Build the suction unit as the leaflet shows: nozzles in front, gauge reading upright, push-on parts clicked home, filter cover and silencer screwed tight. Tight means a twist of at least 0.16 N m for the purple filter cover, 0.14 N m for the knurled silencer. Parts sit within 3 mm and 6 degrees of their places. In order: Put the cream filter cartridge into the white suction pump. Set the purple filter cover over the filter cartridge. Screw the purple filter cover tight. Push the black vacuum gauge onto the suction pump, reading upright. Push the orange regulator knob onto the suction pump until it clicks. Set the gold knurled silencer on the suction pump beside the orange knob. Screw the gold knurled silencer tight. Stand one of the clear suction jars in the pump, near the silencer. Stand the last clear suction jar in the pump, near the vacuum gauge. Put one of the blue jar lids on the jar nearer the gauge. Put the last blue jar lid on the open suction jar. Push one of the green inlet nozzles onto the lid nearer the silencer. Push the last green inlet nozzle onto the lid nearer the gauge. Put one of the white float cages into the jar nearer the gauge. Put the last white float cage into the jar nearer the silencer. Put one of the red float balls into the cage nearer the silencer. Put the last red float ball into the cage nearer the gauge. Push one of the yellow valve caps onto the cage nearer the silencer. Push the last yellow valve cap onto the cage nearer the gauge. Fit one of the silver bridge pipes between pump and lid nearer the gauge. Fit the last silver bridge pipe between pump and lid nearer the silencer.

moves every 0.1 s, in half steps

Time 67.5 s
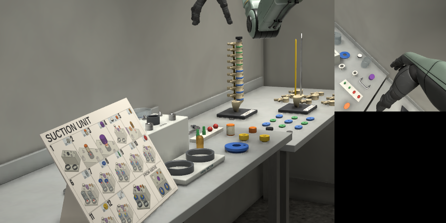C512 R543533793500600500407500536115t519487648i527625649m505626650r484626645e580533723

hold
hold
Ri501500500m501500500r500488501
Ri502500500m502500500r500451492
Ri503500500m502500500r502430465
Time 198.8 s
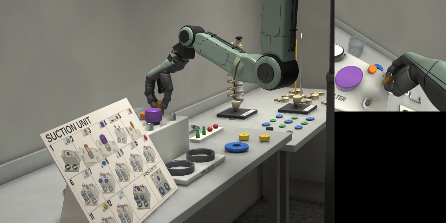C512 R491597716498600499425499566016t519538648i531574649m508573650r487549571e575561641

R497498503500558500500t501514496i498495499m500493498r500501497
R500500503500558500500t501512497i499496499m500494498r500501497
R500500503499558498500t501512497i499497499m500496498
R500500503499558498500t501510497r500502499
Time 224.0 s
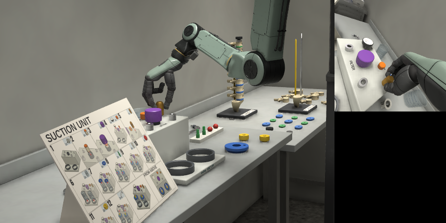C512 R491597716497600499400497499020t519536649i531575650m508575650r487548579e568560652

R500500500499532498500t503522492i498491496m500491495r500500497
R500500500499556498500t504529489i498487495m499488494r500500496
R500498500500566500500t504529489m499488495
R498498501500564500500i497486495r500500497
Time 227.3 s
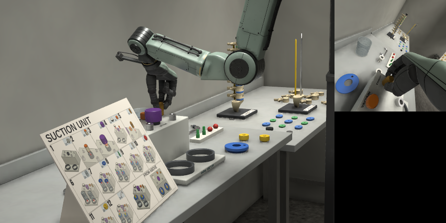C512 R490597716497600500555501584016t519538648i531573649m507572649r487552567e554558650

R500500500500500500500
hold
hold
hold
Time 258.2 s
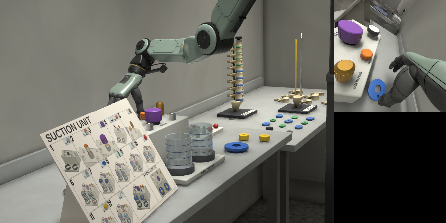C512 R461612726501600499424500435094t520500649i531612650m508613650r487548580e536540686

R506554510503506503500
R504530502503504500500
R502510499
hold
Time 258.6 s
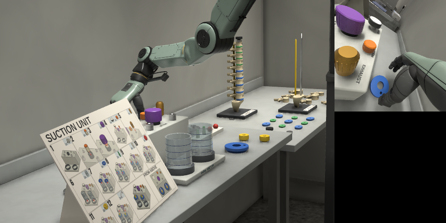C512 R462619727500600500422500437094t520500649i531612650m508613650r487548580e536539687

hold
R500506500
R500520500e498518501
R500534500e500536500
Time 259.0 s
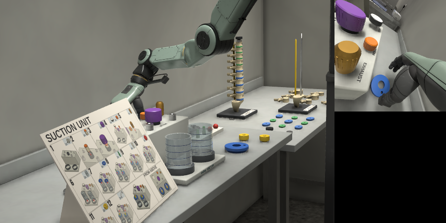C512 R462621727500600500422500437094t520500649i531612650m508613650r487548580e536541687

R502542499e502544499
R500536500e500540500
R500526500e500532500
hold
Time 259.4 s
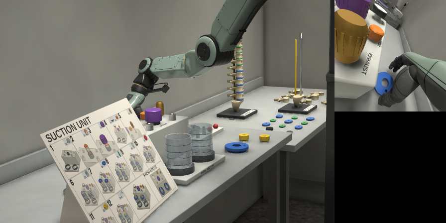C512 R462629727500600500422500437094t520500649i531612650m508613650r487548580e536549687

hold
hold
hold
hold
R498512501
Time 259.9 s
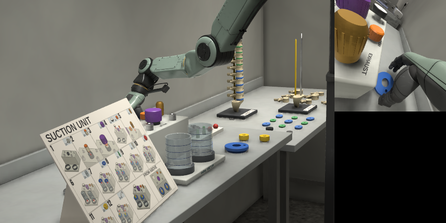C512 R462629727500600500422500437094t520500649i531612650m508613650r487548580e536549687

R497524500500498500500
R499528498
R500528500
R500524500
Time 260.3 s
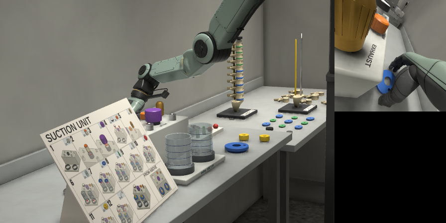C512 R462635727500600500423500436094t520500649i531612650m508613650r487548580e534547689

R500516500
hold
hold
hold
hold
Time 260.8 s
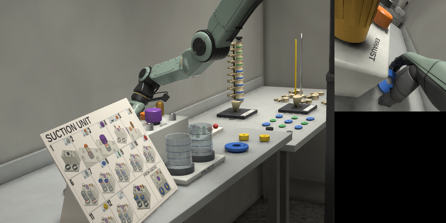C512 R462637727500600500423500436094t520500649i531612650m508613650r487548580e533546690

Rt500503500i500496500m500497500
Rt500505500i500495500m500495500
Ri500495500
Rt499505500i500495500m500495500
Rt499505500i500495500m500495500
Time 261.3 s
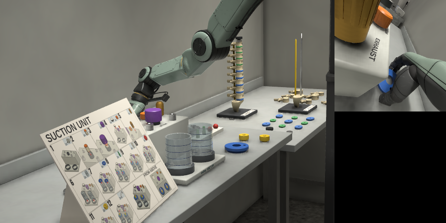C512 R462637727500600500423500436083t520505649i531607650m508607650r487548580e533546690

Ri500495500m500495500
Rt500499500i500500501m500499500
Rt501511500i499495500m500495499r500501498
Rt502525499i499489500m500490498r500500496
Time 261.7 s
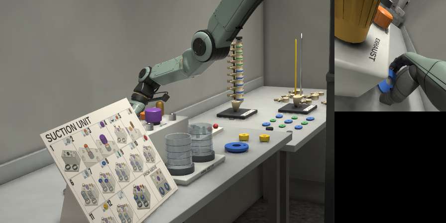C512 R462637727500600500423500436080t519506649i531604650m508604650r487548579e533546690

Rt502535497i499483499m500485498
R500490500500506500500m500485498r500500496
R500472500500514500500t502534496i499482499m500483498r500500497
R502456499500520500500r500500497
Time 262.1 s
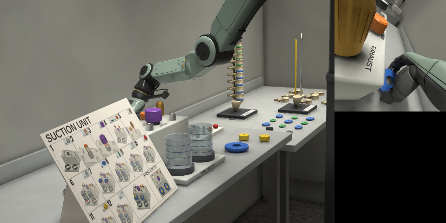C512 R462633727500600500418500442076t519508649i531604650m508604650r487548574e536549687

R500446497500524500500r500501497
R500444497500524500500
R500438494500526500500r500501497
R501430492500532500500
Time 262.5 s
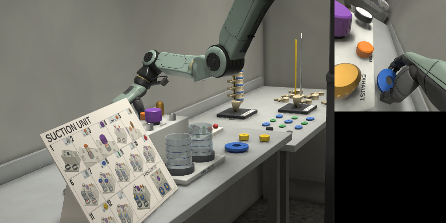C512 R462620726500600501408500460076t520508649i531604650m508604650r487550570e543556679

R501424486500534500500r500501497
R502422480500536500500
R500422476497536500500
R501424470497536500500r500501499
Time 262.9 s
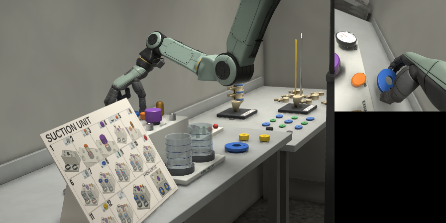C512 R462604722500600500401500483076t520508649i531604650m508604650r487550568e548562670

R501426465500536500500
R503430455500536500500
R504436446500538500500
R506444439499538498500
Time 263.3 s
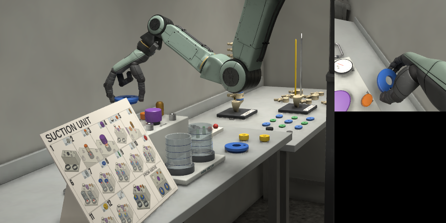C512 R463587711500600501401500516076t520508649i531604650m508604650r487551567e552566661

R504450434499536498500
R504456431499536498500
R506460427500536500500
R506462427500536500500
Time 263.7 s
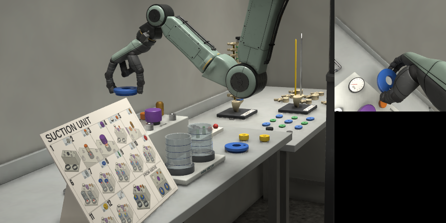C512 R464577695500600501410499543076t520508649i531604650m508604650r487551567e556568652

R505472432499532498500
R503486445499526498500
R501498465499518498500
hold
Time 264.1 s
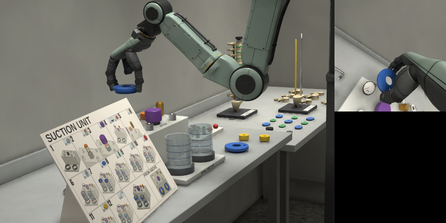C512 R465574685500600501418500558076t520508649i531604650m508604650r487551567e557569647

hold
R500500500
hold
B497500500
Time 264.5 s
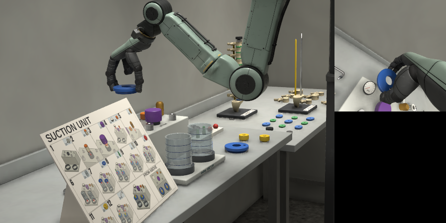C512 R465575685500600500419500558076t520508649i531604650m508604650r487551567e557569647

B488500500
B476500500
B464500500
B455500500
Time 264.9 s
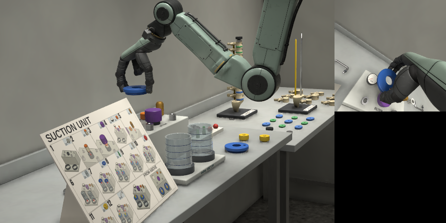C512 R476575681501600500418501558076t520508649i531604650m508604650r487551567e566569643

B450500500
B449500499
B452500499
B460500500
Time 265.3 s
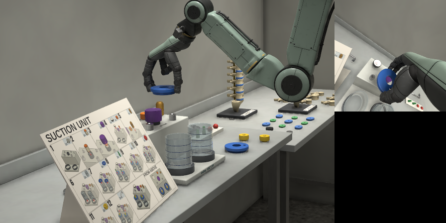C512 R497574673500600500419500558076t520508649i531604650m508604650r487551567e586569636

B471500500
B484500500
hold
hold
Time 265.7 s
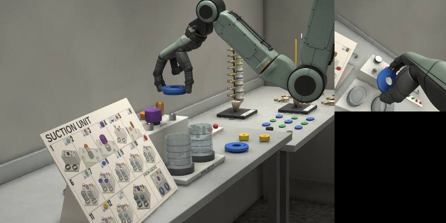C512 R503574671500600500419500558076t520508649i531604650m508604650r487551567e594569633

hold
hold
hold
hold
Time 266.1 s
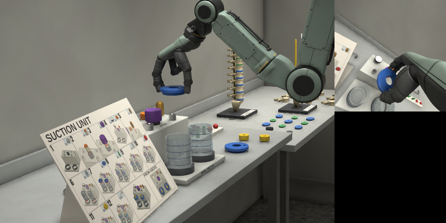C512 R503574671500600500418500558076t520508649i531604650m508604650r487551567e594569633

R498500501
hold
hold
hold
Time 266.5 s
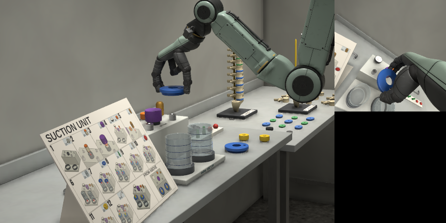C512 R502575671500600500418500558076t520508649i531604650m508604650r487551567e594569633

R504496489500508500500
R503498476501514502500
R501518465500520500500
R503540455500526500500
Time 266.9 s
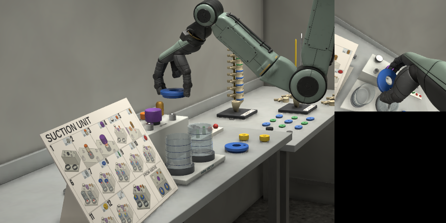C512 R503577665500600500426500568076t520508649i531604650m508604650r487551567e595569630

R505562454500528500500
R505574459500526500500
R503580473500526500500
R503578485500526500500
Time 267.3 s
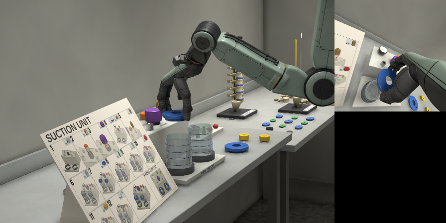C512 R504594658500600501442500582076t520508649i531604650m508604650r487551567e603570626

R499560493498522501500
R500540497498516501500
R502520499500508500500
hold
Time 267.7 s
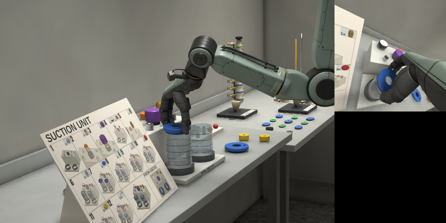C512 R504601657500600500451500587076t520508649i531604650m508604650r487551567e604570626

hold
hold
R502510499
R503518497
R504518499
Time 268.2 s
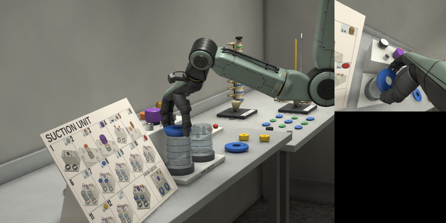C512 R504603656500600500451500587076t520508649i531604650m508604650r487551567e605570626

R502512499
R500510500
R500510500
R500510500t503533496i497482499
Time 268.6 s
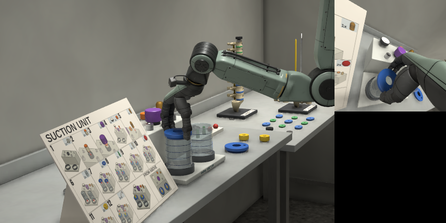C512 R504605656500600500451500587076t519508649i531604650m508604650r487551567e606570626

R500514500
R500520500
R500522500
R503522500
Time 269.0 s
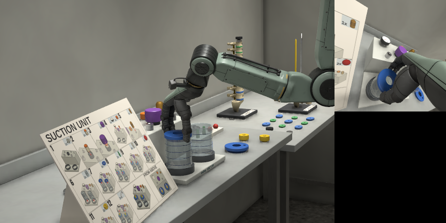C512 R504607656499600500451499587076t520508649i530603650m508603650r487551567e606570626

R503522500
R500516500
R498510501
R500506503
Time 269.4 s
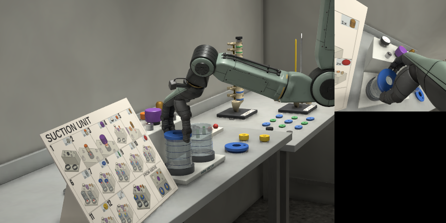C512 R504607657499600500451499587076t520508649i530603650m508603650r487551567e606570626

R500504503
Rt501534496i499483499
R500504500
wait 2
R500502500t500517499i499491500m500492499
Rt501500500i499500500m500499500
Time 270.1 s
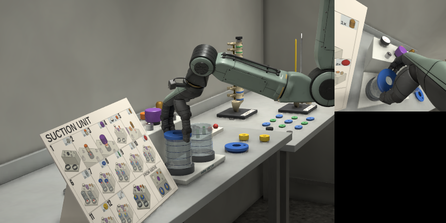C512 R504607657500600500451499587078t520506649i530604650m508603650r487551567e606571626

R500500500t500499500i500501500m500501500
hold
R500498500t500501500i500501500m500501500
Rt500500501i500501500m500501500
R500496500t500496500i500505500m500505500r500500501
R500492500t500493500i500508500m500509500r500498506
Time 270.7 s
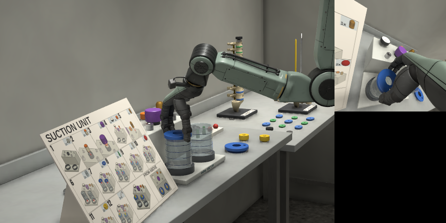C512 R504606657500600500451500587086t520503649i531608650m508608650r487551568e606570626

R501476502t500495500i500506500m500507500r500499506
R502460506500498500500m500503500r500499507
R519458526500494500500t499500500r500499506
R539462548500492500500r500499505
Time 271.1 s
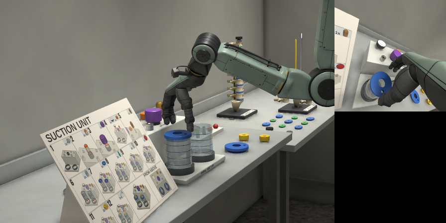C512 R507599661500600500448500585095t520499649i531612650m508613650r487549577e606570626

R559476568499492498500r500499503
R569490581499494498500
R569500583500494500500r500500501
R566504580503494500500
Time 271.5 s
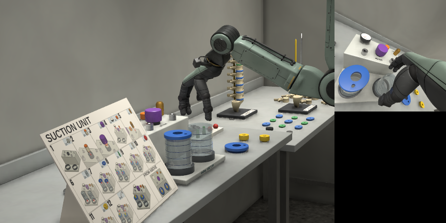C512 R521597678500600499443501582095t519499649i531612650m508613650r487548579e615571625

R566508577503494500500
R565510576502494499500
R564512577502494499500
R564516577502494499500
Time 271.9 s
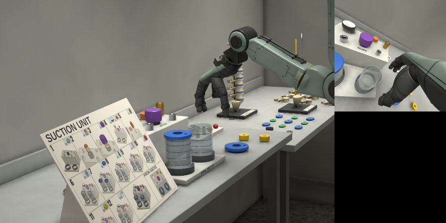C512 R534598693500600499440501580095t519499649i531612650m508613650r487549580e618571621

R564524577502494499500
R564534577500494500500
R561546574501494502500
R556562568503494500500
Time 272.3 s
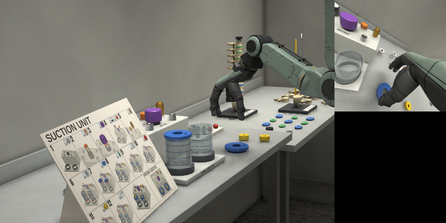C512 R548606710499600499435501576095t519499649i531612650m508613650r487549580e616571621

R546578553503492497500
R533590538502492499500
R520586523502494499500
R509568511502496499500
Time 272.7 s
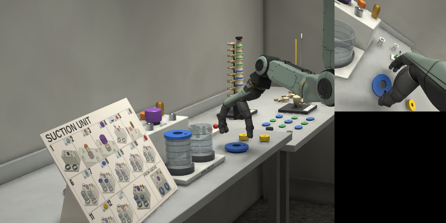C512 R556626720500600499431501572095t519499649i531613650m508613650r487549580e614571623

R501540502
R499516498
hold
hold
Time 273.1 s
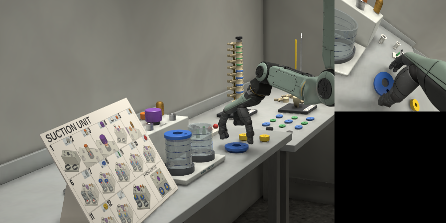C512 R556629720500600500430500572095t519499649i531613650m508613650r487549580e614571623

R500500500
R500506500
R500516500501498502500
R498524501
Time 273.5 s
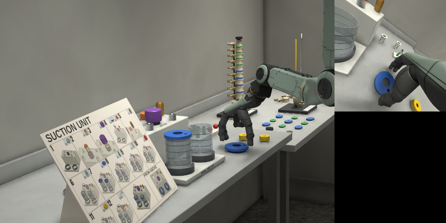C512 R556632720499600500430500571095t519499649i531613650m508613650r487549580e614571623

R500528500
R500526500
R500518500
R500510500
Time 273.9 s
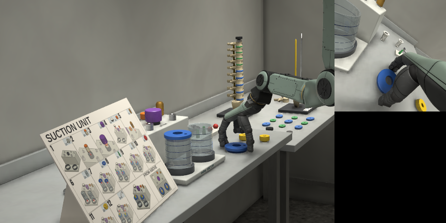C512 R556637720499600500430500571095t519499649i531613650m508613650r487549580e614571623

R500504500
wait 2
Rt500502500i500498500m500497500
Rt500503500i500496500m500495500
Rt500503500m500495500
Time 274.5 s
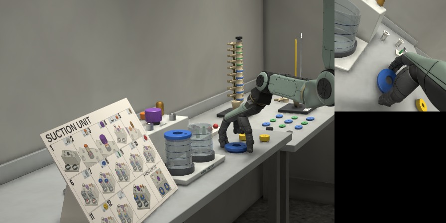C512 R556637720499600500430500571089t519501649i531610650m508609650r487549580e614571623

Rt500503500i500496500m500495500
Rt500503500i500496500m500495500
Rt500503500i500496500m500495500
Rt500503500i500496500m500495500
Rt500498500i500496500m501500500
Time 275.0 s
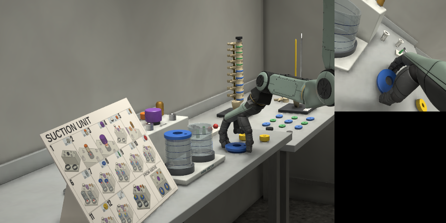C512 R556637720499600500430500571081t520504649i531605650m508604650r487549580e614571623

Ri500496500m500501500
Rt500505500i500499500m500497499
Rt501520500i500494500m500490499r500500497
Rt502532498i499488500m500485498r500500496
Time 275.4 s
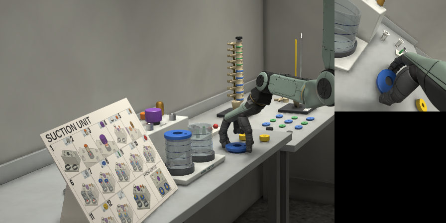C512 R556637720499600500430500571079t520505649i531603650m508602650r487549579e614571623

R500490500500502500500t502533497i499485499m500484497
R500470500500506500500t501533497i499483499m499482497r500500497
R497446497500510500500r500500497
R493422492500514500500r500500497
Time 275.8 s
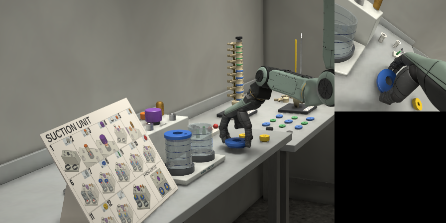C512 R556633720499600500432499574076t520507649i531602650m508602650r487549575e615571622

R487406488500516500500m500483497r500501497
R479402479500518500500r500501497
R466410466499518498500
R454420455499516498500r500501497
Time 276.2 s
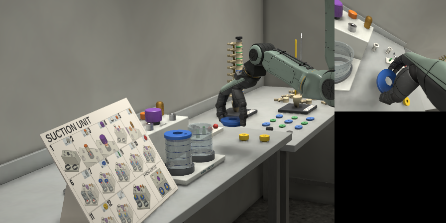C512 R552612717499600501442499582076t520507649i531602650m508602650r487550571e616571621

R444432447500516500500
R439448441498516501500
R435462437498516501500i498484499r500501498
R433474434498514501500
